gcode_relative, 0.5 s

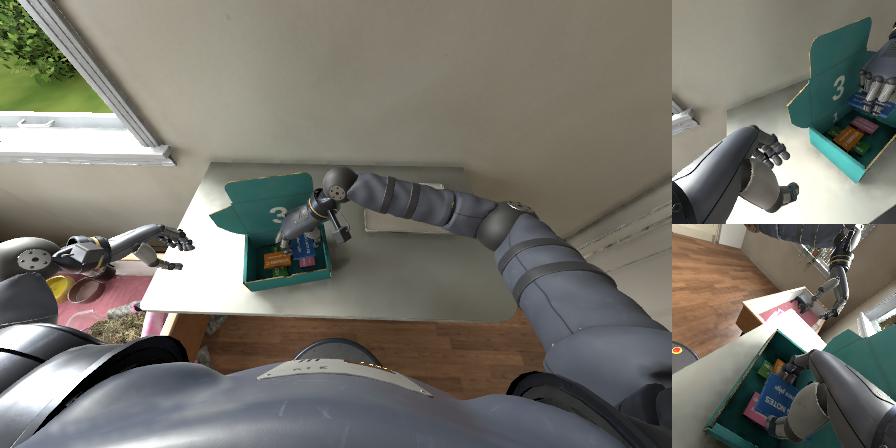R 389 118 958, 0 0 -100, -28 96 0, 53, tips 15 11 124, 23 78 125, 6 79 125, -10 42 56, -22 42 51. L 322 391 994, -2 -40 -92, -100 4 0, 34, tips 15 -22 124, 21 -71 126, 4 -71 125, -12 -72 122, -27 -74 109. Base. Head 5 56. Camera 120 6 1482, 55 5 -83, 8 -100 0

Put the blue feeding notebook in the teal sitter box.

T1 G91 G1 X-0.9 Y0.0 Z-60.7 A0.0 B0.0 C0.0 S37.8
T1 M100 (thumb) -1.1 -0.5 0.1
T1 M100 (index) 0.9 0.7 0.1
